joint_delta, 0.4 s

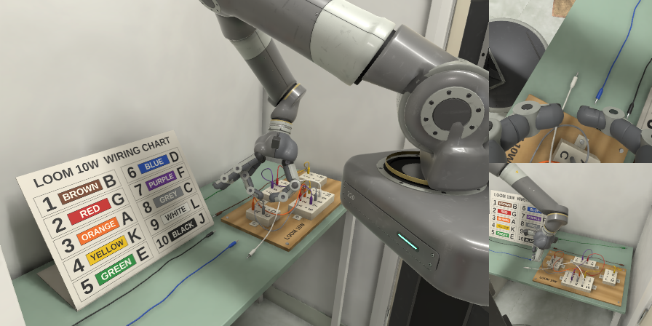R joints 37 60 -57 119 -83 -92 96, 187 -355 137, 32 36 -88, 86 -49 11, 13, tips 0 -20 158, 30 125 157, 0 17 160, -30 124 157. Torso joints 849. Base. Camera 464 377 562, -27 -88 -38, -96 29 1

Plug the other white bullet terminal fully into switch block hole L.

R615560617463586461556500t500500500i500499500m500501500r500500500 T501 B500500500
